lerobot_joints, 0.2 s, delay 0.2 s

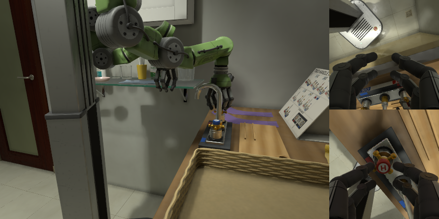R joints -34 2 54 44 137 125 -133, 468 70 116, -1 0 -100, 56 -83 0, 31, tips 19 -24 147, 18 23 147, -18 23 146, -18 -23 147. L joints -10 -61 57 122 74 -163 -51, 244 171 191, 0 0 -100, 70 71 0, 24, tips 18 20 147, 18 -20 147, -18 -20 147, -18 20 147. Torso joints 838. Base. Camera 155 -793 345, 8 96 -26, 100 -9 -1
{"right_j1.pos": -34.4, "right_j2.pos": 1.9, "right_j3.pos": 53.8, "right_j4.pos": 44.1, "right_j5.pos": 136.6, "right_j6.pos": 124.6, "right_j7.pos": -133.1, "right_grip.pos": 25, "right_thumb_x.pos": 18.6, "right_thumb_y.pos": -23.7, "right_thumb_z.pos": 147.2, "right_index_x.pos": 18.4, "right_index_y.pos": 23.3, "right_index_z.pos": 146.9, "right_middle_x.pos": -18.4, "right_middle_y.pos": 23.3, "right_middle_z.pos": 146.5, "right_ring_x.pos": -18.4, "right_ring_y.pos": -23.1, "right_ring_z.pos": 146.6, "left_j1.pos": -9.8, "left_j2.pos": -60.7, "left_j3.pos": 57.0, "left_j4.pos": 121.6, "left_j5.pos": 73.6, "left_j6.pos": -163.4, "left_j7.pos": -51.3, "left_grip.pos": 19, "left_thumb_x.pos": 18.4, "left_thumb_y.pos": 19.9, "left_thumb_z.pos": 146.5, "left_index_x.pos": 18.4, "left_index_y.pos": -19.7, "left_index_z.pos": 146.9, "left_middle_x.pos": -18.4, "left_middle_y.pos": -19.7, "left_middle_z.pos": 146.9, "left_ring_x.pos": -18.4, "left_ring_y.pos": 19.7, "left_ring_z.pos": 146.9, "t1.pos": 838.1, "forward.pos": 0.0, "left.pos": 0.0, "turn_left.pos": 0.0}

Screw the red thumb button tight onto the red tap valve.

{"right_j1.pos": -33.2, "right_j2.pos": 1.0, "right_j3.pos": 57.6, "right_j4.pos": 39.6, "right_j5.pos": 138.2, "right_j6.pos": 122.1, "right_j7.pos": -165.1, "right_grip.pos": 25, "right_thumb_x.pos": 18.6, "right_thumb_y.pos": -23.8, "right_thumb_z.pos": 147.1, "right_index_x.pos": 18.4, "right_index_y.pos": 23.2, "right_index_z.pos": 147.0, "right_middle_x.pos": -18.4, "right_middle_y.pos": 22.9, "right_middle_z.pos": 146.7, "right_ring_x.pos": -18.4, "right_ring_y.pos": -22.8, "right_ring_z.pos": 146.9, "left_j1.pos": -9.8, "left_j2.pos": -60.7, "left_j3.pos": 57.0, "left_j4.pos": 121.6, "left_j5.pos": 73.6, "left_j6.pos": -163.4, "left_j7.pos": -51.3, "left_grip.pos": 19, "left_thumb_x.pos": 18.4, "left_thumb_y.pos": 20.3, "left_thumb_z.pos": 147.1, "left_index_x.pos": 18.4, "left_index_y.pos": -20.0, "left_index_z.pos": 147.0, "left_middle_x.pos": -18.4, "left_middle_y.pos": -20.0, "left_middle_z.pos": 147.0, "left_ring_x.pos": -18.4, "left_ring_y.pos": 20.1, "left_ring_z.pos": 147.0, "t1.pos": 838.1, "forward.pos": 0.0, "left.pos": 0.0, "turn_left.pos": 0.0}
